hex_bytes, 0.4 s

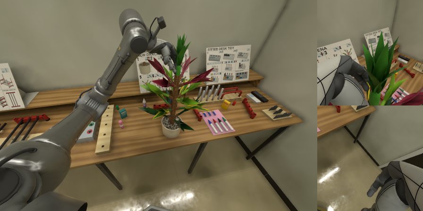R 499 355 75, -40 88 -25, 83 46 32, 14, tips 15 29 134, 17 72 136, 7 47 80, -11 43 71. L 76 238 495, 54 81 -23, -32 -5 -95, 39, tips 14 -23 134, 26 -78 135, 7 -78 135, -11 -43 71. Base. Camera 712, 0 69 73, 100 0 0

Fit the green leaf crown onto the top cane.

800800800800800800DE380080080080080080080080080080080080075E80A6C080C7FC806A13800800800800800800800800800800800800800800800
